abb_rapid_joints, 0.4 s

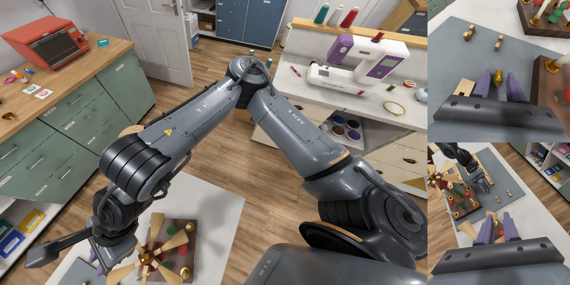R joints 98 15 -84 117 -50 1 -76, 334 178 314, -3 70 -72, 100 4 1, 23. L joints 19 106 -91 105 17 41 -134, 237 481 39, 43 -65 -63, -83 -55 0, 36. Torso joints 442. Base. Camera 209 -47 719, 37 -35 -86, -69 -72 0
T_ROB_R: MoveAbsJ [98.4,14.9,-84.2,116.7,-50.1,1.1,-76.1], vmax, fine, tool0;
T_ROB_R: g_MoveTo 22.8;
T_ROB_L: MoveAbsJ [18.8,106.1,-91.3,105.4,16.6,41.0,-133.7], vmax, fine, tool0;
T_ROB_L: g_MoveTo 35.6;
Set_torso [442.1];
Set_base [0.0,0.0,0.0];

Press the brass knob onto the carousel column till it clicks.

T_ROB_L: MoveAbsJ [18.6,105.1,-91.1,105.1,16.4,40.4,-133.8], vmax, fine, tool0;
T_ROB_L: g_MoveTo 0.0;
